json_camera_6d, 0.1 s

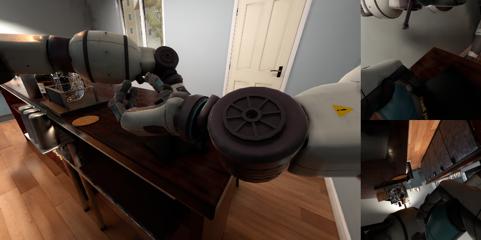R -87 -76 323, -33 -73 60, -86 49 13, 27, tips 22 34 154, 30 82 155, 6 82 154. L 16 52 485, 4 91 40, -66 -28 70, 119, tips 21 17 150, 30 -124 155, 6 -124 154. Camera 271, 0 -90 -43
{"right": {"position": [-0.087, -0.076, 0.323], "rotation": [0.391, 0.473, 0.790, -0.860, 0.492, 0.131], "gripper": 0.027, "thumb": [0.022, 0.034, 0.154], "index": [0.030, 0.082, 0.155], "middle": [0.006, 0.082, 0.154]}, "left": {"position": [0.016, 0.052, 0.485], "rotation": [-0.751, 0.294, -0.592, -0.660, -0.279, 0.698], "gripper": 0.119, "thumb": [0.021, 0.017, 0.150], "index": [0.030, -0.124, 0.155], "middle": [0.006, -0.124, 0.154]}}

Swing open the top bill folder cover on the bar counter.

{"right": {"position": [-0.087, -0.075, 0.324], "rotation": [0.393, 0.483, 0.782, -0.862, 0.489, 0.132], "gripper": 0.028, "thumb": [0.022, 0.034, 0.154], "index": [0.030, 0.082, 0.154], "middle": [0.006, 0.082, 0.154]}, "left": {"position": [0.016, 0.055, 0.486], "rotation": [-0.751, 0.291, -0.592, -0.658, -0.268, 0.704], "gripper": 0.106, "thumb": [0.021, 0.007, 0.153], "index": [0.030, -0.119, 0.156], "middle": [0.006, -0.121, 0.155]}}
